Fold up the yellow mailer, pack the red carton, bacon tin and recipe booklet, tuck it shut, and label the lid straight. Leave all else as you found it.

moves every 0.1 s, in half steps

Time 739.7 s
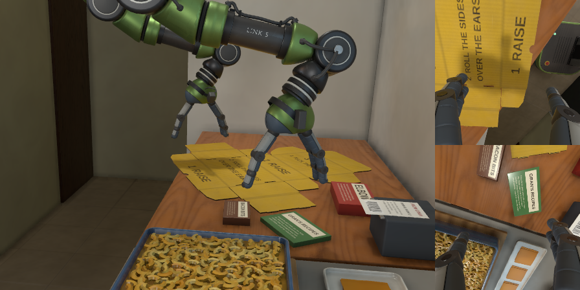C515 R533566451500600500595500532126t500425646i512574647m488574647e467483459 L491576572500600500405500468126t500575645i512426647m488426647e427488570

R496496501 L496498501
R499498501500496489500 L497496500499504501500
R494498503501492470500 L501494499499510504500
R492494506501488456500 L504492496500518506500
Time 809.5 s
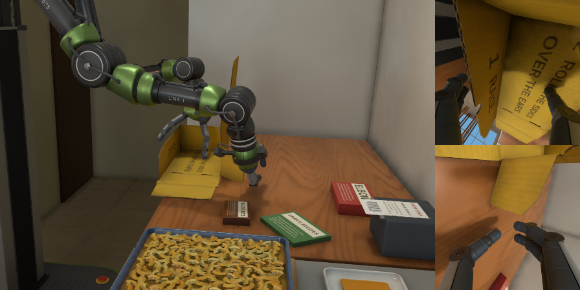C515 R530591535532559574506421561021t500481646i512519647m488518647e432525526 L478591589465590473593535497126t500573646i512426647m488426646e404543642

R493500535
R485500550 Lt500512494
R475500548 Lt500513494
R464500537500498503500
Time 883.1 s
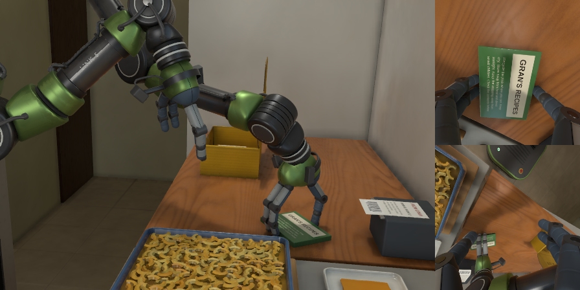C515 R486551460508593535446474580103t500440645i512559647m488559647e404545441 L544598470500600500591500541086t500550645i512447647m488447647e459520512

L499490501
L499478501t500488499i500510500m500511500
L492458511500494500500
L478440531501486499500t500488500
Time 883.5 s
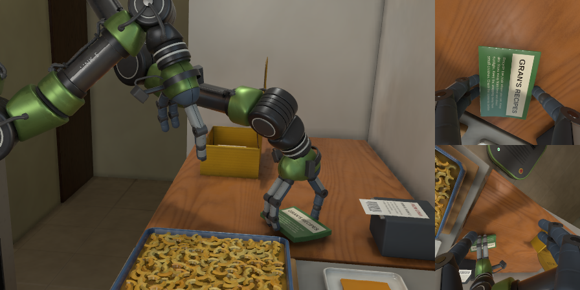C515 R486551460508593535446474580103t500440645i512559647m488559647e404545441 L544595470500600500591500541084t500549645i512448647m488448647e458521513

L458436557500478497500
L442448583501472496500
L431464597501468499500
L427474604501466499500
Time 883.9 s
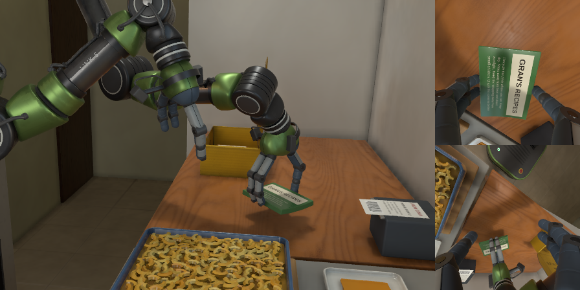C515 R486551460508593535446474580103t500440645i512559647m488559647e404545441 L534585485502600500582498557084t500549645i512448647m488448647e448531521

L427476604503464500500
L427476604504466499500
L425472603504466499500
L424470602503468500500
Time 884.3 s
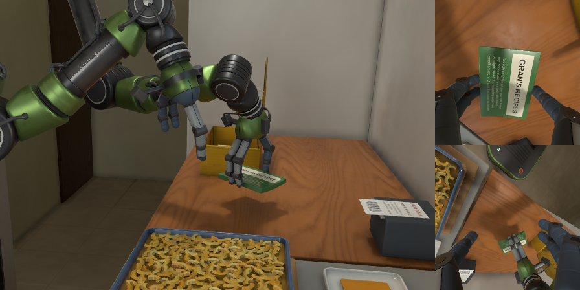C515 R486551460508593535446474580103t500440645i512559647m488559647e404545441 L521581502503600502569496572084t500549645i512448647m488448647e436539532

L425466600503468500500
L425464600501468501500
L431464603501468501500
L442466608501470501500
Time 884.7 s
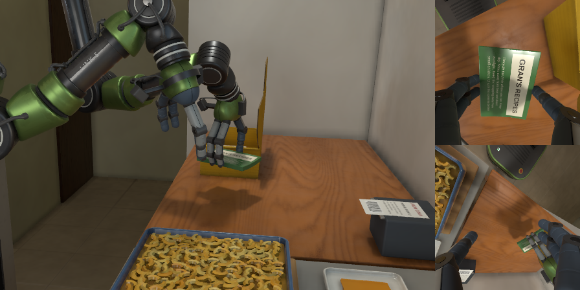C515 R486551460508593535446474580103t500440645i512559647m488559647e404545441 L508575520503600503554496584084t500549645i512448647m488448647e425543540

L459472617501472501500
L476478622500472500500
L492484626500474500500
L503490626500474500500
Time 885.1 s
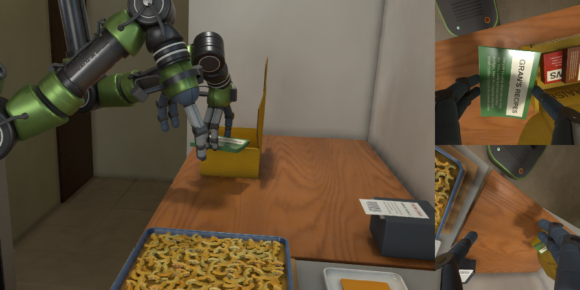C515 R486551460508593535446474580103t500440645i512559647m488559647e404545441 L505571541502600502540497592084t500549645i512448647m488448647e418544546

L513494627500476500500
L520496626499476501500
L526498625499476501500
L533500624499476501500
